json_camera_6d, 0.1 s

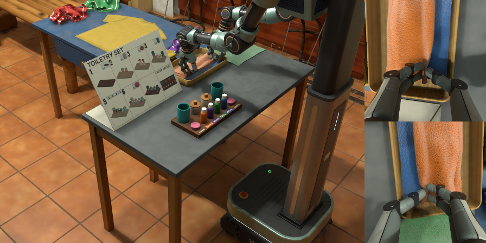R 164 -328 2226, -27 82 50, -73 -52 45, 0, tips 0 -7 142, 12 10 145, -12 10 145. L 33 -239 2108, 6 60 80, 73 52 -44, 3, tips 0 9 143, 12 -11 146, -12 -12 146. Base. Camera 1117, 1 -80 -60
{"right": {"position": [0.164, -0.328, 2.226], "rotation": [-0.627, 0.247, -0.739, -0.730, -0.516, 0.447], "gripper": 0.000, "thumb": [0.000, -0.007, 0.142], "index": [0.012, 0.010, 0.145], "middle": [-0.012, 0.010, 0.145]}, "left": {"position": [0.033, -0.239, 2.108], "rotation": [0.678, -0.609, 0.411, 0.733, 0.518, -0.442], "gripper": 0.003, "thumb": [0.000, 0.009, 0.143], "index": [0.012, -0.011, 0.146], "middle": [-0.012, -0.012, 0.146]}, "base": [0.000, 0.000, 0.000]}

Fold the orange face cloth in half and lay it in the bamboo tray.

{"right": {"position": [0.163, -0.328, 2.227], "rotation": [-0.627, 0.247, -0.739, -0.730, -0.516, 0.447], "gripper": 0.030, "thumb": [0.000, -0.025, 0.145], "index": [0.012, 0.024, 0.146], "middle": [-0.012, 0.024, 0.146]}, "left": {"position": [0.033, -0.239, 2.108], "rotation": [0.678, -0.609, 0.411, 0.733, 0.517, -0.442], "gripper": 0.030, "thumb": [0.000, 0.026, 0.146], "index": [0.012, -0.024, 0.147], "middle": [-0.012, -0.024, 0.147]}, "base": [0.000, 0.000, 0.000]}
